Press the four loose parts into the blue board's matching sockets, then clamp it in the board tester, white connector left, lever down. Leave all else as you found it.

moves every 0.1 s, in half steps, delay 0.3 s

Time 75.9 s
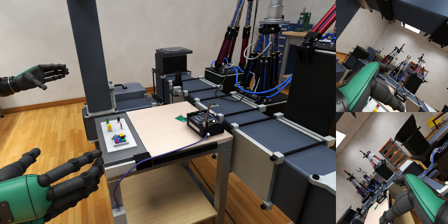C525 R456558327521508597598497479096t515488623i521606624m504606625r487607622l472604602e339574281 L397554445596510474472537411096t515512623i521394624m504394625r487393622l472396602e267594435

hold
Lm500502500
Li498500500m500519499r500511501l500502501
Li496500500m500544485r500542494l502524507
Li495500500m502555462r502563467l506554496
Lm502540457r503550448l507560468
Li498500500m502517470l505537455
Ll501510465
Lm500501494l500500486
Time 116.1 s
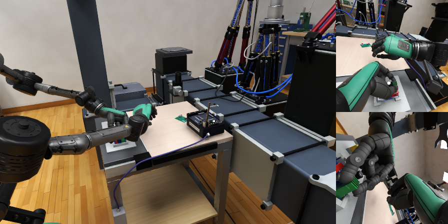C525 R478606453535568565472442576003t515538624i521556625m504556625r488556622l472559610e430559336 L454610433528567431408498461002t517465624i519441626m507455563r490457556l478458551e340573491

Lt500503500
L500498500
L500492500t499506500i499496500m500500501r500501501l500500501
L500476500t498509500i498493500m500501505r500502504l501502504
L497462503i498494500m500502507l500501503
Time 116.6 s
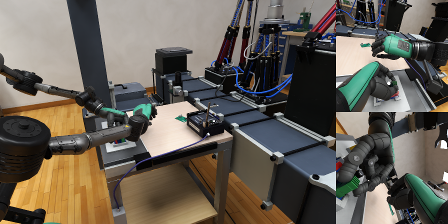C525 R478606453535568565472442576003t515538624i521556625m504556625r488556622l472559610e430559336 L454610433527567431408498461004t518467624i519440625m507455563r490457556l478458551e340573491

L485460524t499503501i498497501m500501507r500501506l500501504e485468527
L469470550498502499500t499499501m499500506r500501504e466450542
L457486571497504497500i499500500m499499504r500500502e450436547
L449498580497504497500m500500502r500500502l501500502e446428546
L448502584497504497500m500500502r500500502
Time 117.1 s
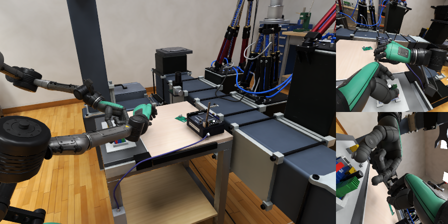C525 R478606453535568565472442576003t515538624i521556625m504556625r488556622l472559610e430559336 L451602438528567431408498461015t516475624i516433626m507457571r490459562l478460556e337567497

L448504582497504497500m500500501r500501503
L453504578r500500502l500500501
L459506568498500499500l500500501
L469504550r500500501
L479502532l500501501
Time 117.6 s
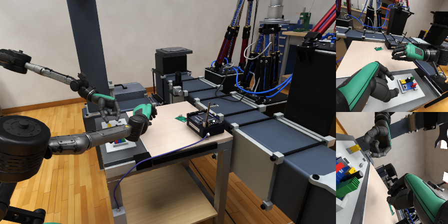C525 R478606453535568565472442576003t515538624i521556625m504556625r488556622l472559610e429559336 L438603460527565429407500464014t515474625i516433625m506457574r490460565l478460558e324548506

L490502515
Ll501501501
hold
hold
hold
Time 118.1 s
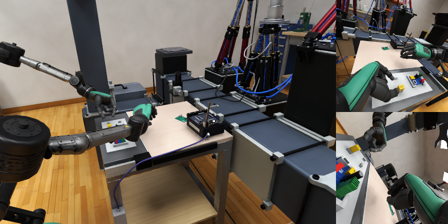C525 R478606453535568565472442576003t515538624i521556625m504556625r488556622l472559610e429559336 L433604467527564428407500464014t515474625i516433625m506457574r490460566l478461559e319543507

L503510484
L508518468
L511522465
L510522472
L505522481
L503518487
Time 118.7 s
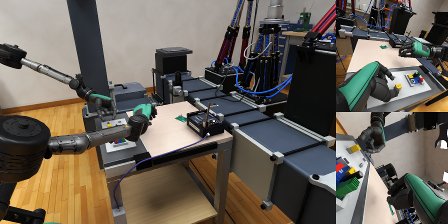C525 R478606453535568565472442576003t515538624i521556625m504556625r488556622l472559610e429559336 L434607462527564428407499464014t515474625i516433625m506457574r490460566l479461559e322546507

L501510493
hold
hold
Lt500496500i500503500
Lt500494500i500505500
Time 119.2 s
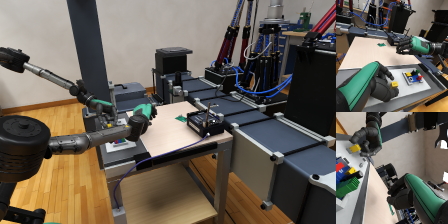C525 R478606453535568565472442576003t515538624i521556625m504556625r488556622l472559610e429559336 L436611459527564428407500464014t515474625i516433625m506457574r490460566l479461559e324550506

L500500500t500494500i500505500
Lt500495500i500505500
Lt499495500i500505500
Lt499500500i500506500
Lt500496499i500504499
Lt501491497i501507497m500500498r500500498l500500498
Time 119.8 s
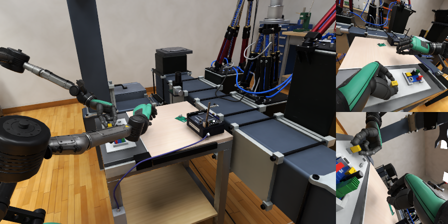C525 R478606453535568565472442576003t515538624i521556625m504556625r488556622l472559610e429559336 L436611459527564428407500464004t516467625i516439626m506457574r490460566l479461559e324550506

Lt502485495i502510496m500500497r500500497
Lm500500497r500500497l501500497
Lt501488496m500500497r500500497
Lm500500497r500500497l501499497
Lm500500497r500500497
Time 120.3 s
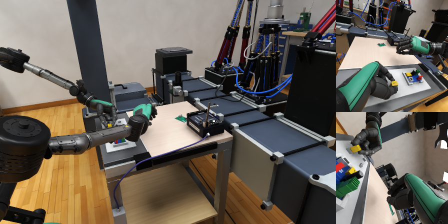C525 R478606453535568565472442576003t515538624i521556625m504556625r488556622l472559610e429559336 L436611459527564428407499464002t515466624i516441625m506456572r490460564l479461558e324550506

hold
Lm500500497r500499497l500500498
L500496500
L500484500
L501470498m500500497r500499498l500499498
L508458491
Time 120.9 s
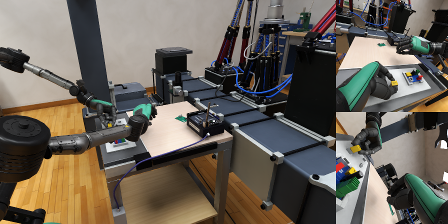C525 R478606453535568565472442576003t515538624i521556625m504556625r488556622l472559610e429559336 L435611459527564428407499464002t515466624i516441626m506456566r490460559l479460553e323550506

L518454481
L538468461499500502500m500499499r499499499l500499499
L554488444499500504500
L561500439499498504500e557560475
L555506447499496504500
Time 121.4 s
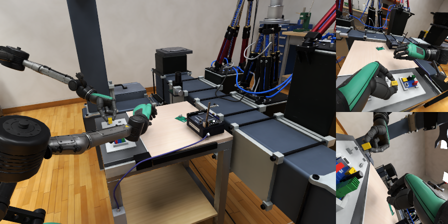C525 R478606453535568565472442576003t515538624i521556625m504556625r488556622l472559610e429559336 L439602455527564428407499464002t515466624i516441626m506456563r490458557l478459551e325550506

L536516463
L518524478
L506520492500500500500
L501512498
L500506500
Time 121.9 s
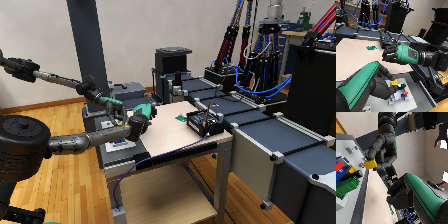C525 R478606453535568565472442576003t515538624i521556625m504556625r488556622l472559610e429559337 L451605444526564428407496463003t515466624i516441626m507455563r490458556l478458551e337562500

hold
hold
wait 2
L496500499501500498500t502489497r500499499
L493502499502500494500
L494506501
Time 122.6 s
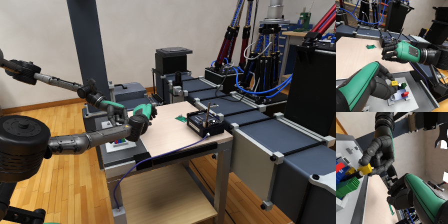C525 R478606453535568565472442576003t515538624i521556625m504556625r488556622l472559610e429559336 L451606443526564428407496463003t515466624i516441626m507455563r490458556l478458551e337563499

L498506499
L498504499
L498504499
L497506500
hold
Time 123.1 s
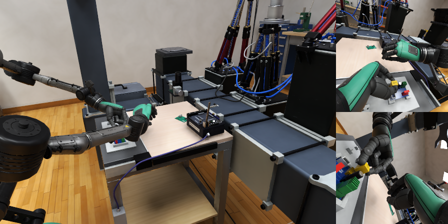C525 R478606453535568565472442576003t515538624i521556625m504556625r488556622l472559610e429559337 L451607443528564428407498463003t516466624i516441626m507455563r490457556l478458550e336564499

L497504497
L497504497
hold
hold
L498506499t502484495i502516494
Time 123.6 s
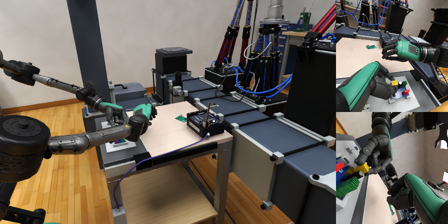C525 R478606453535568565472442576003t515538624i521556625m504556625r488556622l472559610e429559337 L450608443528564429407499463003t516466624i516441626m507455563r490457556l478458550e336564499

L498510499t503482494i503517493
L497512497
L496514499i502517493
L497514497t501482493
L495518496
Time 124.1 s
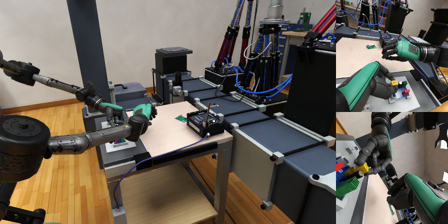C525 R478606453535568565472442576003t515538624i521556625m504556625r488556622l472559610e429559337 L450608443528564428407499463002t517465624i518441625m507455563r490457556l478458550e336564499

L494520498t501483494
L494522498
L494524498t500485495
L494522498
L494520498
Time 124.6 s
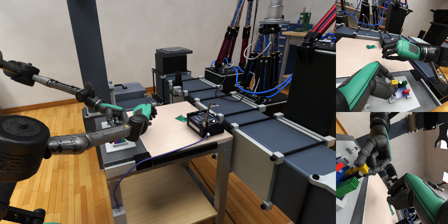C525 R478606453535568565472442576003t515538624i521556625m504556625r488556622l472559610e429559337 L450609443528564428407500463001t518464624i516440625m507455563r490457556l478458550e335564498

hold
hold
R508492491502506504500 L497512497
R515484479504512511500 L498508499
R522478467507520519500 L500506500t499484494i503519493
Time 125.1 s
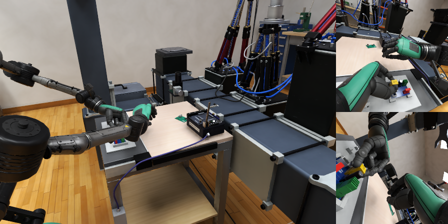C525 R478606453535568565472442576003t515538624i521556625m504556625r488556622l472559610e429559337 L450610443528564428407500463002t517464624i516440625m507455563r490457556l478458550e335565498

R526474462509524523500 L500502500
R529472459509526523500 L500494500
R529470459509526523500 L500484500
R529470459511528525500 L502472501
R527472458511528525500 L503464503
